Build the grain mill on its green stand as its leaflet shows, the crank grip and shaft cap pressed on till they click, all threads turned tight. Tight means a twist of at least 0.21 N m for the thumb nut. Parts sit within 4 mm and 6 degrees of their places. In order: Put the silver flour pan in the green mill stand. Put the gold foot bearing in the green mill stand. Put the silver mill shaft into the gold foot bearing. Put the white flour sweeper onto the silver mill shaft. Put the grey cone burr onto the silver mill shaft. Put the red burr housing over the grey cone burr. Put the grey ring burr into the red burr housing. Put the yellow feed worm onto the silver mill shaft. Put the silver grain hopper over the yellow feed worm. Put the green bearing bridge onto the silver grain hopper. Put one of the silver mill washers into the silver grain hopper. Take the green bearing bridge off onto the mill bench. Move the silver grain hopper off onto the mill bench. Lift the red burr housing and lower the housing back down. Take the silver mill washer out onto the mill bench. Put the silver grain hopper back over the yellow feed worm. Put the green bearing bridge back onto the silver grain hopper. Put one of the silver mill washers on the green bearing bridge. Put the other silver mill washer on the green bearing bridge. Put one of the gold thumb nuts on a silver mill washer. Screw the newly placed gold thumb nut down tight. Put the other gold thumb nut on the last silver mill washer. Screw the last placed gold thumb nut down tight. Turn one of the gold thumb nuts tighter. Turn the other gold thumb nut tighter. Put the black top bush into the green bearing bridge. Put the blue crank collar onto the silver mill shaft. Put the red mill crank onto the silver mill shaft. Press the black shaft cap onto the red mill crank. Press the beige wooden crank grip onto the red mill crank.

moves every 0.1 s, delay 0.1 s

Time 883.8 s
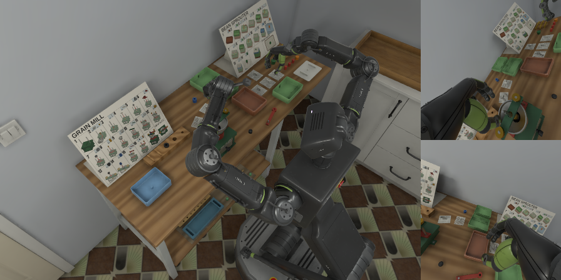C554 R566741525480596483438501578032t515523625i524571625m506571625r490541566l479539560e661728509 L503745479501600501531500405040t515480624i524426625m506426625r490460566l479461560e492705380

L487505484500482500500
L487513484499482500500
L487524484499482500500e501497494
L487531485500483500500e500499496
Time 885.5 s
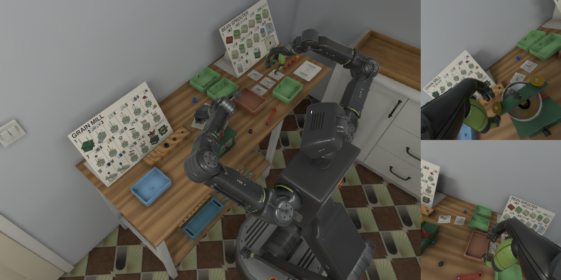C554 R566741526479596483438501578032t515523625i524571625m506571625r490541566l479539560e661728509 L493767467501600500574500433040t515480624i524426625m506426625r490460566l479461560e491704376

L500508498
L500504498
hold
hold
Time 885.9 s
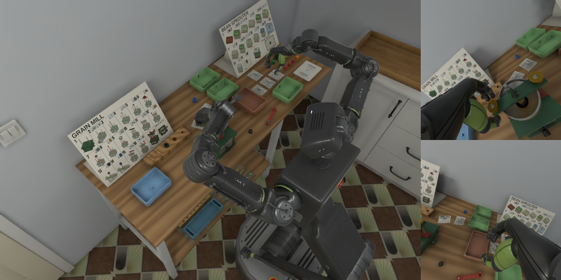C554 R566741525480596483438501578032t515523625i524571625m506571625r490541566l479539560e661728509 L493770467501600500574500433040t515480624i524426625m506426625r490460566l479461560e490706376

hold
Lt500495500i500505500m500504500
hold
Lm500504500
Lt500496500i500504500m500504500
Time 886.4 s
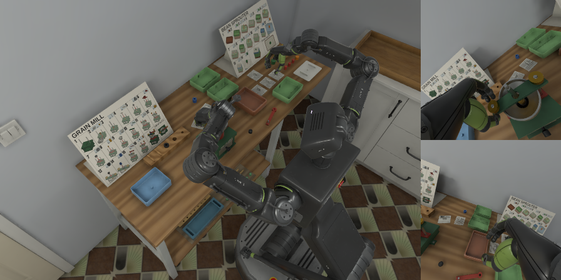C554 R566741525480596483438501578032t515523625i524571625m506571625r490541566l479539560e661728509 L493770467501600500574500433032t515476624i524430625m506429625r490460566l479461560e490706376

Li500504500m500504500
Lt500496500i500504500m500504500
Lt500501500i500504500m500504500
Li500505500m500504500
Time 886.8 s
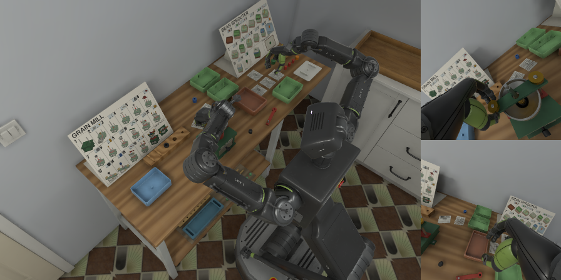C554 R566741525480596483438501578032t515523625i524571625m506571625r490541566l479539560e661728509 L493770467501600500574500433025t515474625i524434625m506434625r490460566l479461560e490706376

Li499500500m500504500
Lt500496499i499502499m500501499
Lt501487497i499505498m500504498r500500497l500500498
Lt501485497i499507498m500505498
Lt501485496i499508498m500507497r500500497l501500497
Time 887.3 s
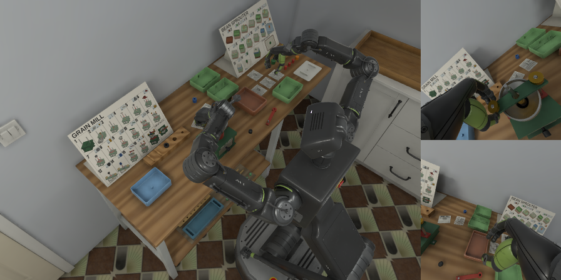C554 R566741526480596483438501578032t515523625i524571625m506571625r490541566l479539560e661728509 L493770467501600500574500433022t516473624i524436625m506436625r490460566l479461559e490706376

Lt501485496i499509498m500508497r500500497
Ll501499497
Lr500500497
Lm499507497r499500497l500500498
L500499498500507500500l500500498e499500496
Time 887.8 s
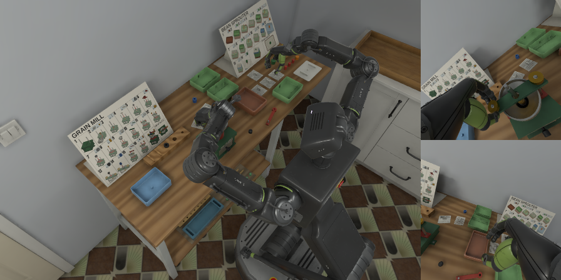C554 R566741525480596483438501578032t515523625i524571625m506571625r490541566l479539560e661728509 L493770467501600500574500433021t516472624i524437625m507436625r491460561l480460555e490706376

L500499499500520500500r500499497l500500498
L500499498500528500500
L500499498500532500500t499483495i498509497r500499498l500499498
L501499499501532500500t497481494i498511496m500507497r499499498
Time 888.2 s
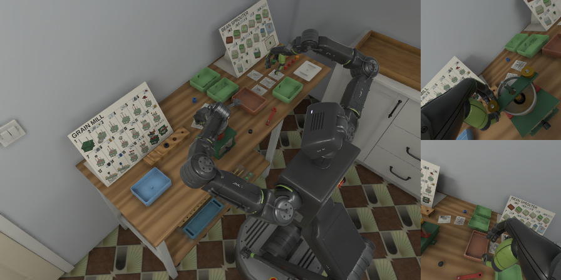C554 R566741525479596483438500578032t515523625i524571625m506571625r490541566l479539560e661728509 L493770467500600500555499417020t518472624i524436626m506437624r490459558l479460553e487709372

L502499499501532499500t497479493i498513495m500507497e487521488
L502499499500532500500i499515495m500506498r500499499l500499499
L503499499500533500500r500498499
L504499499500526500500m500503499
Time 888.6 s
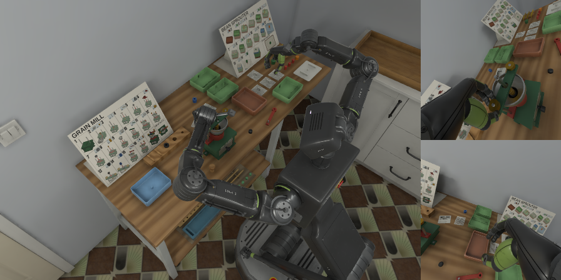C554 R566741525480596483438501578032t515523625i524571625m506571625r490541566l479539560e661728509 L492770466500600500511500401018t519471624i523434626m505441623r490458556l478459551e481718367

L504498499501513499500t494480493i497516495
hold
L504499499500502500500t491480493
hold
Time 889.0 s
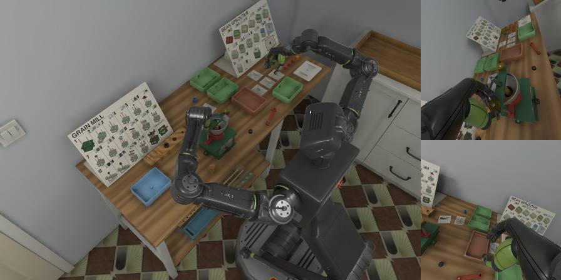C554 R566741525480596483438501578032t515523625i524571625m506571625r490541566l479539560e661728509 L492770466501600501489501401017t521470624i525434626m505441623r490457555l478458551e479724367

Lt490480493
Lt494490497i499508497m501501499
Lt501500500i500501500m500501500
Lt500502500i500498500m500498500
Lt499504500i500496500m500495500
Lt497506500i500495500m500490501r500501502l500501501
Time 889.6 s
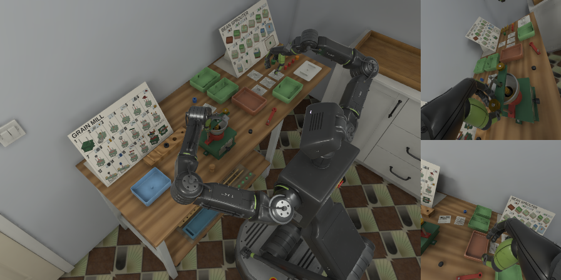C554 R566741525480596483438501578032t515523625i524571625m506571625r490541566l479539560e661728509 L492770467500600501488501401020t523472624i525433626m504441623r490457555l478458551e479724367

L504499499t495506500i499496499m501489501r500504504l501502505
Lt495503501i499499500m502492502r500501505l500501504
Lm502497501r500501503l500501503
Lt498500500r500499504l500501504
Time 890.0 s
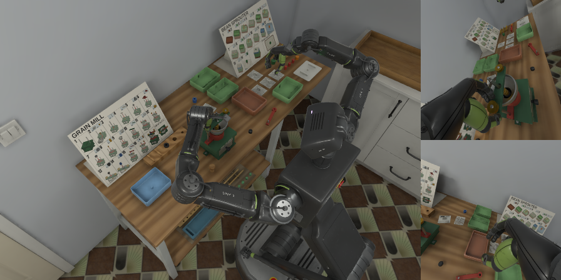C554 R566741525479596483438500578032t515523625i524571625m506571625r490541566l479539560e661728509 L493770467501600501487501401035t517478624i524428625m506428625r490459560l478460555e479724367

Ll501501504
Lt499500500r500499503
Lr500500502l501500502
hold
L500497498r500501501
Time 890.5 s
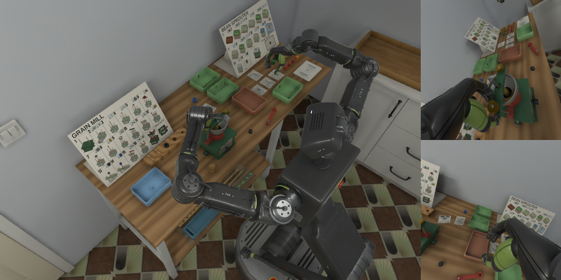C554 R566741525480596483438501578032t515523625i524571625m506571625r490541566l479539560e661728509 L493770467501600500487500401034t516478625i524429626m506428625r490459564l479461559e479724367

L500493498r500501501
L500488499
L500485499e503492501
L500486498
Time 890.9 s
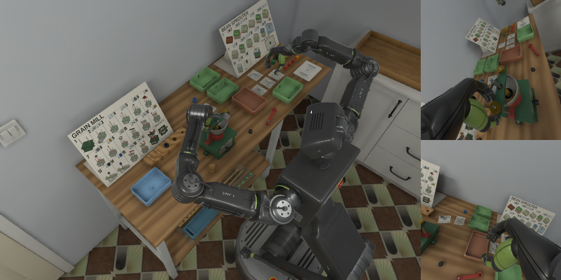C554 R566741525480596483438501578032t515523625i524571625m506571625r490541566l479539560e661728509 L493767467501600501487501401034t515478625i524429626m506428625r490460566l479461560e479723367

L500488498
L500491499
hold
hold
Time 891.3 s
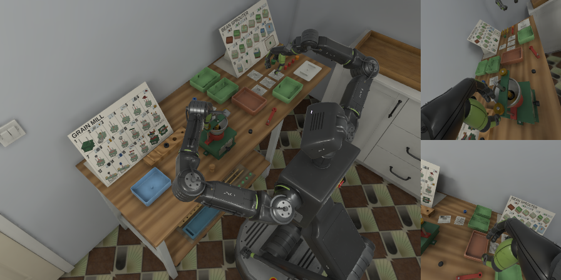C554 R566741525479596483438500578032t515523625i524571625m506571625r490541566l479539560e661728509 L493763467501600501487501401034t515478625i524429626m506428625r490460566l479461560e480721367

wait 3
Lt499503501i499495501m499504498
Lt499514502i497484502m499517487
Lt499525500i494475500m499526469
Lt500528497i493474497m500522461
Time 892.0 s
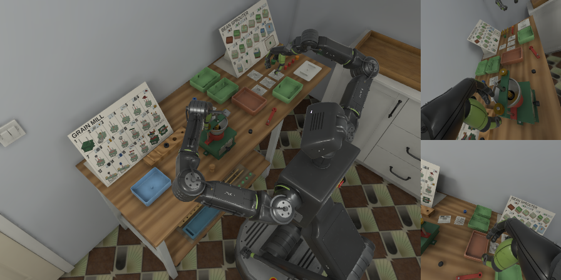C554 R566741525480596483438501578032t515523625i524571625m506571625r490541566l479539560e661728509 L493763467501600500487500401043t515487626i522417628m505441616r490460566l479461560e480720368

Lt501521496i495482496m501509470
Lt501511498m501501481
Lm501500491
hold
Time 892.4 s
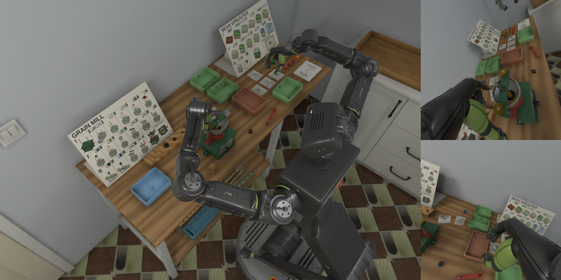C554 R566741525480596483438501578032t515523625i524571625m506571625r490541566l479539560e661728509 L493763467501600500487501401072t515512623i516395624m506456577r490460566l479461560e480720368

hold
hold
L499500498500499500500t500497501i500502501
L491507499500497500500t500485501i499517500
L480514500500495499500t500485501
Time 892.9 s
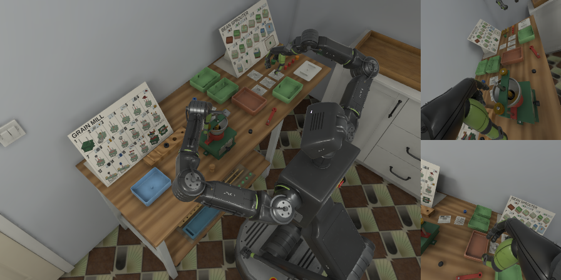C554 R566741525480596483438501578032t515523625i524571625m506571625r490541566l479539560e661728509 L492763467501600500489500401069t515510624i516396624m507457575r490460566l479461560e480720367

L471522500501493498500t500489498i500513495
L464526501502492498500t500492493i501513483
L461529501501491499500t500489486i501511484e495515500
L461529501501490499500t500490485i501509490e496514501
